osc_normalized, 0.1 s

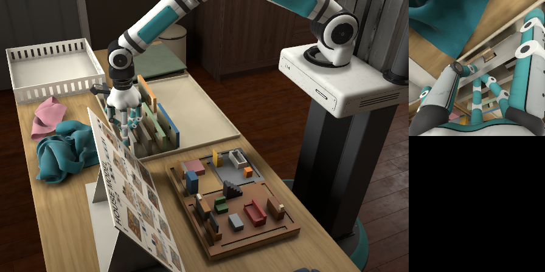R 686 -150 73, 0 0 -100, -100 -2 0, 8, tips 0 -13 146, 107 -35 135, 7 10 146, -7 10 146, -107 -35 134. Base. Camera 920 954 867, -34 -73 -60, -92 40 3

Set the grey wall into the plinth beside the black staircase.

[-0.002, 0.005, 0.066, 0.000, 0.000, 0.000, 1.00, 0.000, 0.000, 0.000, -0.015, 0.007, 0.011, 0.000, 0.000, 0.000, 0.000, 0.000, 0.000, 0.014, 0.005, 0.011, 0.000, 0.000, 0.000]
